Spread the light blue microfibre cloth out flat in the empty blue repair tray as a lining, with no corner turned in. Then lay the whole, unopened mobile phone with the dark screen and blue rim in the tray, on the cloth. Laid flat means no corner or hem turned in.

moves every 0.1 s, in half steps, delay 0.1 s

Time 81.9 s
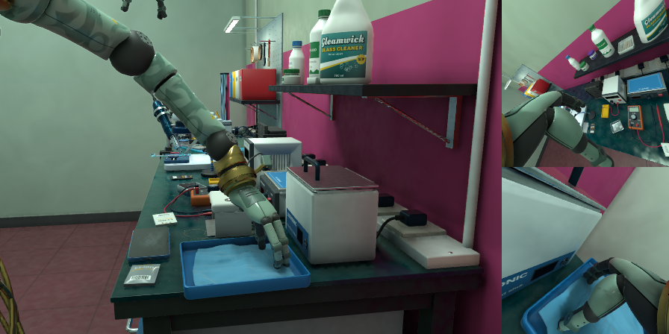C511 R507566410520598503537496407070t514495604i518580605m504576605e450485425 L444460480500600500440500420081t513510603i518411604m503411605e374425466

R491464496500498500500t499500500i500502500m500503500
R485450497500494500500t499495500i500506500m500508500
R473460498500482500500t500493499i500505500m500511499
R462478494500472502500i500506499
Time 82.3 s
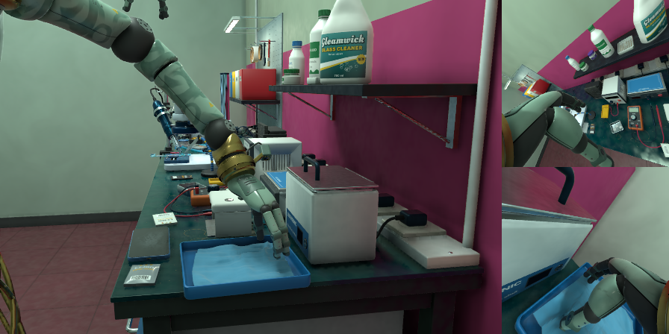C511 R506559409519598504540496408072t513496605i518583605m504579606e448478428 L445460480500600500440500420081t513510603i518411604m503411605e374425466

R455488492500466502500
R455490492500464502500m500502500 L497502497
R453492492500464502500
R453494492500464502500
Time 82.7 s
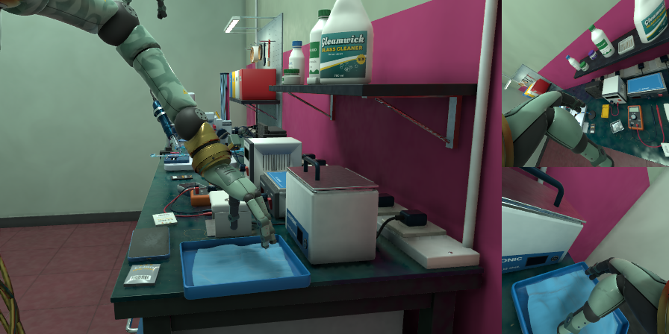C511 R497556408516598509561497421080t513491604i518588604m504588605e441472433 L444459480500600500441500420081t513510603i518411604m503411605e374425466

R452496497501464504500
R453496501501464504500e487492505
R456494504500464502500e497486503
R456494506500464502500e498486502
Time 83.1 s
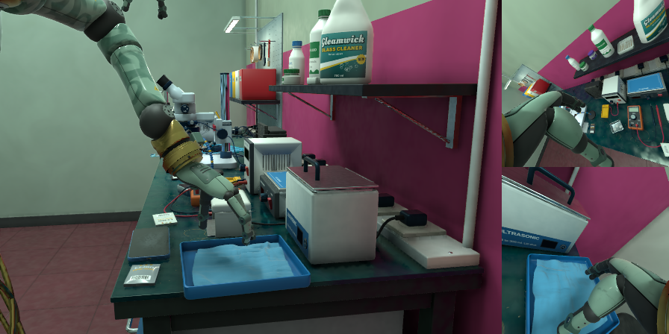C511 R486555408511599514583499444080t513491603i518588604m504588605e435470436 L444460480500600500440500420081t513510603i518411604m503411605e374425466

R452498513498464502500e500484502
R447500520494466501500e498480502
R445502529492466502500e498478502
R443504536490464502500e500482500
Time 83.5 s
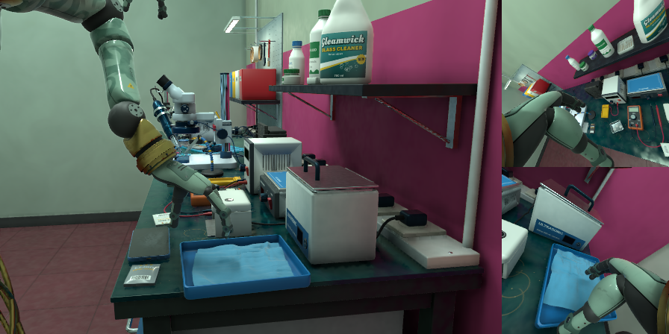C511 R475554411506599513595499468080t513491603i518588604m504588605e434466436 L444460480500600500440500420081t513510603i518411604m503411605e374425466

R443504540490464502500e498484500
R446506543490464502500e496484501
R447508545490464502500e496488501
R447506545492466502500e498488500
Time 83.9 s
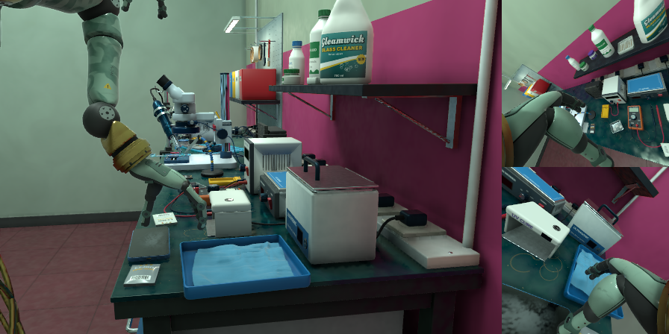C511 R464555419502600507600498492080t513491603i518588604m504588605e433464436 L444460480500600500441500420081t513510603i518411604m503411605e374425466

R453504537492470502500e498490500
R462504529494476501500e502494500
R472504521497482503500e504496499
R484502512498488502500e502498500 L498500498
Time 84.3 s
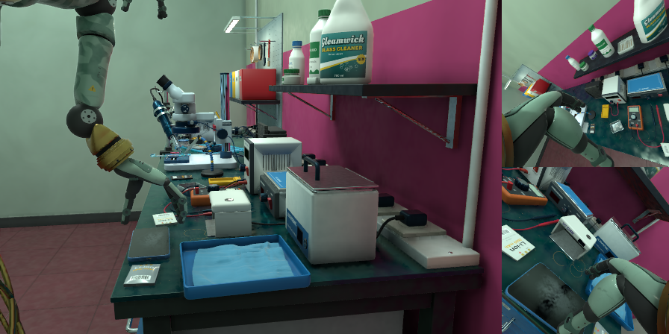C511 R453556428501600501599499516080t513491603i518588604m504588605e432462436 L444460480500600500441500420081t513510603i518411604m503411605e374425466

R493500504e502498500
Re502500500
R498500498
hold
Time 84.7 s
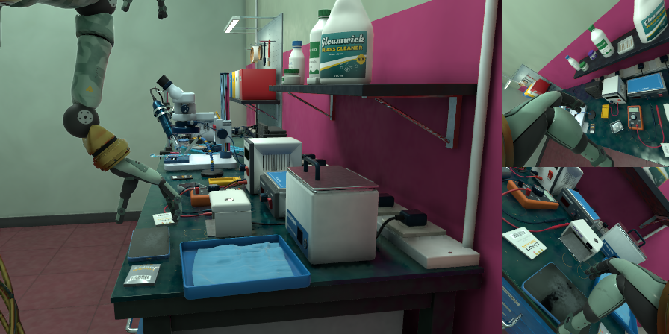C511 R452556429500600500598500520080t513491603i518588604m504588605e432462437 L444459480500600500440500420081t513510603i518411604m503411605e374425466

hold
hold
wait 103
R498508498e510508498
R498518500e518520496
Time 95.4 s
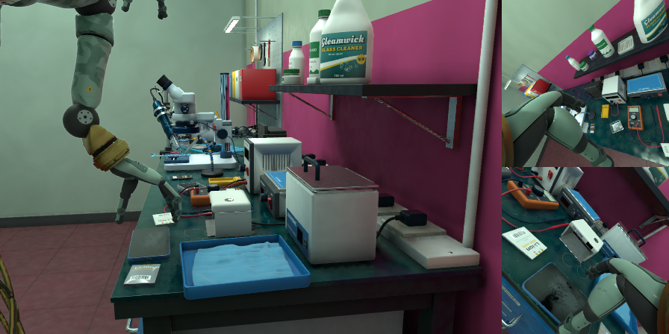C511 R452557430500600500598500520080t513491603i518588604m504588605e431462437 L444460480500600500441500420081t513510603i518411604m503411605e374425466

R498528500e521530493
R498536500e527534492
R498534500e521536491
R498526498e515528493
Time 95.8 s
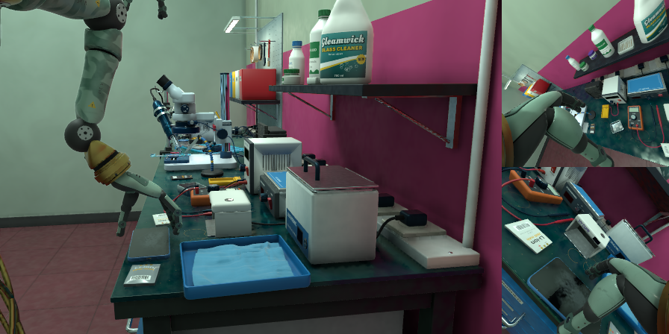C511 R452564430500600500598500520080t513491603i518588604m504588605e436468435 L444460480500600500440500420081t513510603i518411604m503411605e374425466

R498520498e515520493
R498516498e515516493
R498508498e507508496
Rt500508501i500494501m500495501e502502500
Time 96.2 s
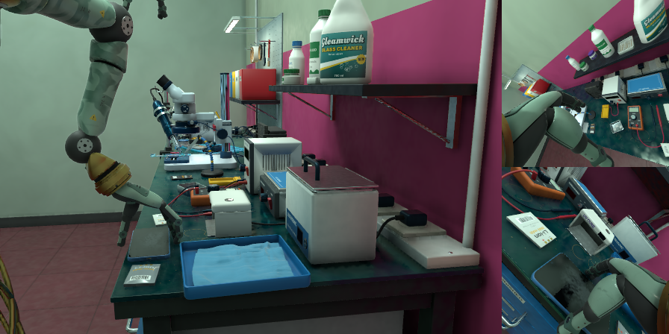C511 R452567430500600500598500520080t513491603i518588604m504589605e439473434 L444459480500600500440500420081t513510603i518411604m503411605e374425466

Rt500515501i500485501m500487501
hold
Rt500505500i500495500m500487501
Rt500504501m500499501
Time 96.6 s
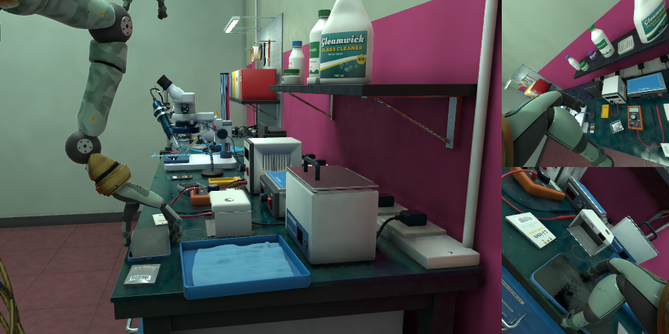C511 R452567430501600500598499520068t513500604i518579605m504584605e439473434 L444460480500600500441500420081t513510603i518411604m503411605e374426466

R495504497498500502500t500513501i499493501m500498501
Rt501522500i499486501m500495501
Rt501524499i499484501m500493501
Ri500482501m500492501
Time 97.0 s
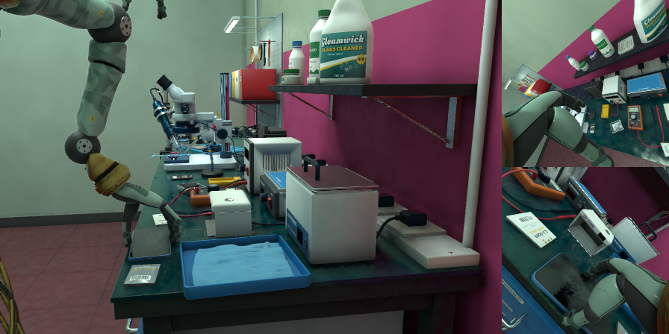C511 R452567430501600500598499520066t513503605i518580605m504584605e439473434 L444459480500600500440500420081t513510603i518411604m503411605e374426466

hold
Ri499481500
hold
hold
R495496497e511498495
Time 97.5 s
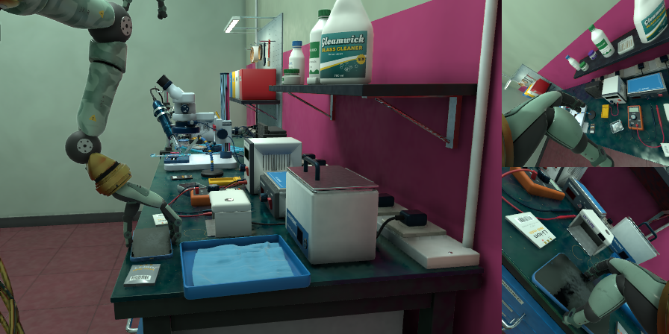C511 R452567430501600500598499520065t512503605i518580605m504582605e439473434 L444460480500600500441500420081t513510603i518411604m503411605e374426466

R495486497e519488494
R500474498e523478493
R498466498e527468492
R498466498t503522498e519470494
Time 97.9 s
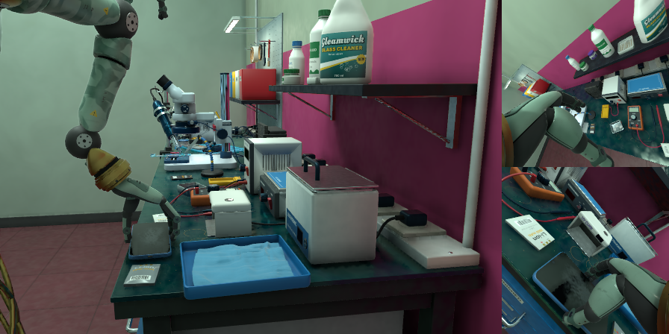C511 R452563430500600500598500520064t512503605i518580605m504581606e443469432 L444460480500600500440500420081t513510603i518411604m503411605e374425466

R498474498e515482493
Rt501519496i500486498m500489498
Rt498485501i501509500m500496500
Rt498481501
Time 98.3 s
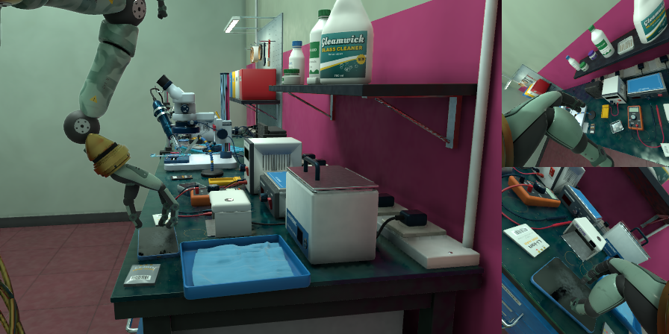C511 R452559430500600500598500520028t515526603i517560605m504572605e445466432 L444459480500600500440500420081t513510603i518411604m503411605e374425466

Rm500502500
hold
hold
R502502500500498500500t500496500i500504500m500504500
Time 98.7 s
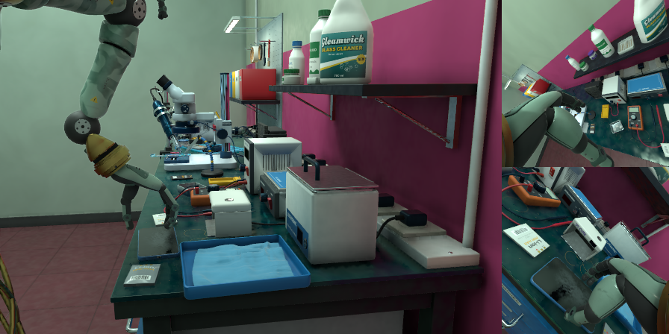C511 R452559430500600500598500520053t513507604i518573606m504573605e445466432 L444460480500600500440500420081t513510603i518411604m503411605e374425466

R509506502500494500500t500488500i500512500m500512500
R511510504502494498500t500486500i500512500m500515501
R509508504502496498500t500488499m500512500
R504504501i500505499
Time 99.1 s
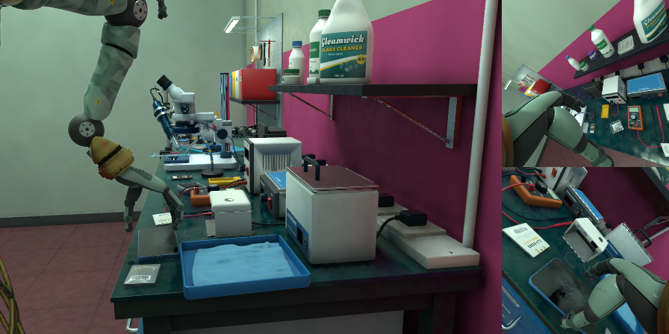C511 R454561431501600500597499523078t513494604i518585606m504585606e446467431 L444460480500600500440500420081t513510603i518411604m503411605e374425466

R500502500500498500500
R498508498
R498516498
R498520498
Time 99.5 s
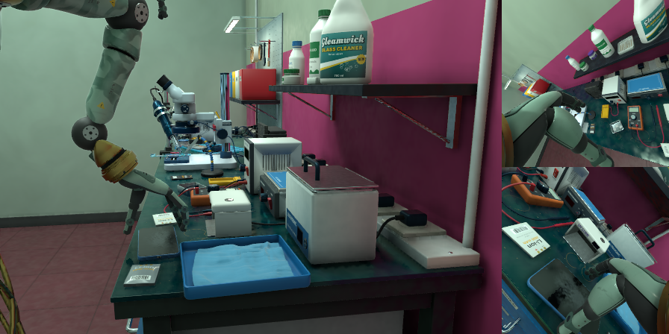C511 R455562431501600500597499524080t513490604i518588605m504589605e446468431 L444460480500600500440500420081t513510603i518411604m503411605e374425466

R498522500
R498522498
R498518498
hold
